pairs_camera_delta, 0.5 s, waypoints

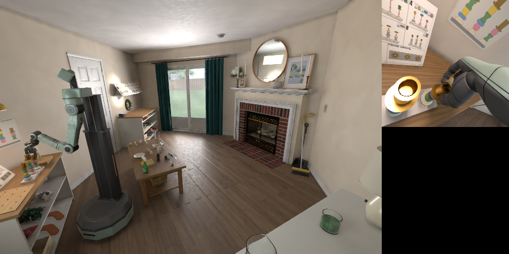R -1623 299 1633, 4 95 30, -97 -4 23, 18, tips 11 30 148, 30 81 150, 8 53 84, -14 50 75. Base. Camera 853, -4 -96 -29

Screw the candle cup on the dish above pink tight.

position x=+0 y=+0 z=+0 grip=-18 thumb thumb_x=+1 thumb_y=+23 thumb_z=-1 index index_x=+2 index_y=-23 index_z=-5 middle middle_x=+0 middle_y=+0 middle_z=+0 ring ring_x=+0 ring_y=+0 ring_z=+0 | base forward=+0 left=+0 turn_left=+0.0
